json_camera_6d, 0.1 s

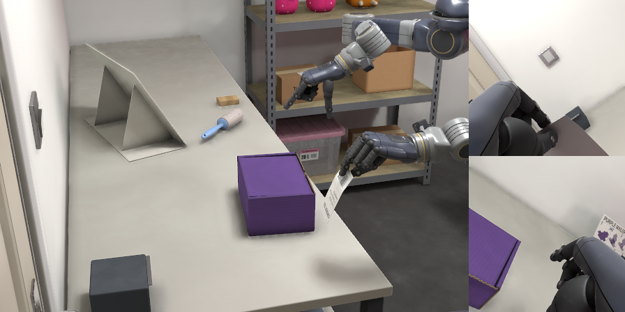R 193 -120 1672, -23 89 39, -97 -20 -13, 71, tips 15 -12 123, 15 105 124, 7 43 74, -10 40 66, -22 39 60. L 230 35 1309, -68 69 24, 72 60 35, 0, tips 16 -44 123, 16 -54 125, 6 -45 63, -10 -43 56, -22 -42 51. Base. Camera 792, -3 -91 -41
{"right": {"position": [0.193, -0.120, 1.672], "rotation": [0.040, 0.407, -0.912, -0.972, -0.196, -0.131], "gripper": 0.071, "thumb": [0.015, -0.012, 0.123], "index": [0.015, 0.105, 0.124], "middle": [0.007, 0.043, 0.074], "ring": [-0.010, 0.040, 0.066], "little": [-0.022, 0.039, 0.060]}, "left": {"position": [0.230, 0.035, 1.309], "rotation": [-0.098, -0.408, 0.908, 0.722, 0.598, 0.347], "gripper": 0.000, "thumb": [0.016, -0.044, 0.123], "index": [0.016, -0.054, 0.125], "middle": [0.006, -0.045, 0.063], "ring": [-0.010, -0.043, 0.056], "little": [-0.022, -0.042, 0.051]}, "base": [0.000, 0.000, 0.000]}

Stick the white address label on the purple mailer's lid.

{"right": {"position": [0.189, -0.118, 1.672], "rotation": [0.040, 0.408, -0.912, -0.972, -0.194, -0.129], "gripper": 0.071, "thumb": [0.015, -0.012, 0.123], "index": [0.015, 0.106, 0.124], "middle": [0.007, 0.043, 0.075], "ring": [-0.010, 0.040, 0.066], "little": [-0.021, 0.039, 0.060]}, "left": {"position": [0.227, 0.037, 1.309], "rotation": [-0.098, -0.409, 0.907, 0.724, 0.596, 0.347], "gripper": 0.001, "thumb": [0.017, -0.051, 0.120], "index": [0.019, -0.041, 0.120], "middle": [0.006, -0.046, 0.063], "ring": [-0.010, -0.042, 0.056], "little": [-0.021, -0.041, 0.052]}, "base": [0.000, 0.000, 0.000]}
